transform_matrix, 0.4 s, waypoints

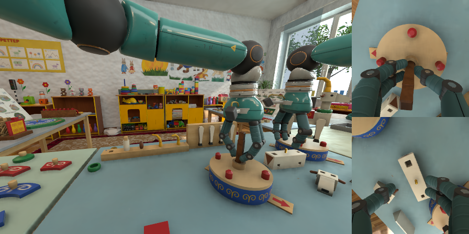R 599 -300 98, 0 0 -100, 100 -10 0, 50, tips 0 -34 145, 12 33 147, -12 33 147. L 512 -123 88, -3 -4 -100, 64 76 -5, 10, tips 0 14 145, 12 -13 147, -12 -13 147. Base. Head 6 12. Camera 192 10 249, 97 11 -21, 11 -99 0
right matrix: 0.097 0.995 0.002 0.599 0.995 -0.097 -0.003 -0.300 -0.003 0.002 -1.000 0.098; gripper: 0.050; thumb: 0.000 -0.034 0.145; index: 0.012 0.033 0.147; middle: -0.012 0.033 0.147
left matrix: -0.764 0.644 -0.025 0.512 0.645 0.763 -0.043 -0.123 -0.008 -0.049 -0.999 0.088; gripper: 0.010; thumb: 0.000 0.014 0.145; index: 0.012 -0.013 0.147; middle: -0.012 -0.013 0.147
base: 0.000 0.000 0.000
head: 0.111 0.209

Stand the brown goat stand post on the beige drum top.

right matrix: -0.252 0.968 -0.001 0.610 0.968 0.252 -0.002 -0.310 -0.001 -0.002 -1.000 0.071
left matrix: -0.764 0.644 -0.025 0.512 0.645 0.763 -0.042 -0.123 -0.008 -0.048 -0.999 0.125; gripper: 0.023; thumb: 0.000 0.021 0.145; index: 0.012 -0.021 0.147; middle: -0.012 -0.021 0.147
